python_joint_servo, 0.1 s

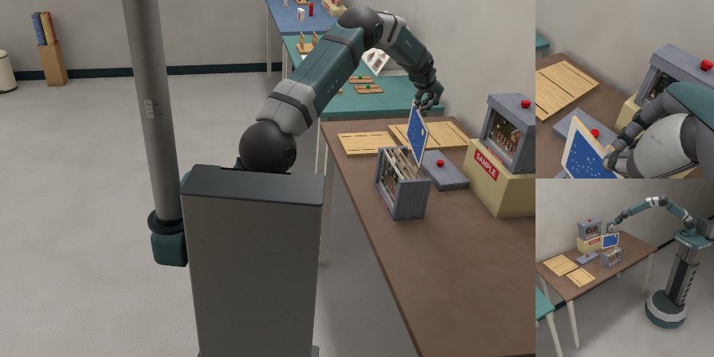R joints 34 52 69 17 35, 699 -400 348, 33 20 -92, 47 -88 -2, 0, tips 18 39 125, 19 53 123, 3 48 119. Torso joints 880. Base. Camera -751 -120 974, 83 12 -54, 15 -99 0
arm.servo_j([0.602, 0.911, 1.211, 0.295, 0.613])
arm.gripper.move(0.000)
arm.move_thumb(0.018, 0.039, 0.125)
arm.move_index(0.019, 0.053, 0.123)
arm.move_middle(0.003, 0.048, 0.119)
torso.move(0.880)
base.move(0.000, 0.000, 0.000)

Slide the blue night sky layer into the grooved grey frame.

arm.servo_j([0.601, 0.924, 1.188, 0.315, 0.589])
arm.move_thumb(0.019, 0.059, 0.117)
arm.move_index(0.020, 0.041, 0.118)
arm.move_middle(0.005, 0.040, 0.115)
